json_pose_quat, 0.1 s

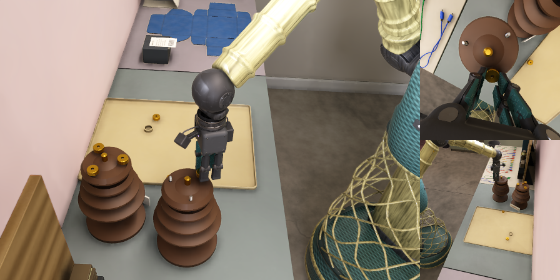R 850 -122 1064, 0 0 -100, -25 -97 0, 25. Base. Camera 1189 420 1765, -39 -62 -69, -87 49 5
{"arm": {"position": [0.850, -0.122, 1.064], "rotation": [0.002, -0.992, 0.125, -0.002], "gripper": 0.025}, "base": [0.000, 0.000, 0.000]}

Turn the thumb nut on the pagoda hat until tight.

{"arm": {"position": [0.854, -0.116, 1.064], "rotation": [0.001, -0.928, 0.373, -0.002], "gripper": 0.021}}
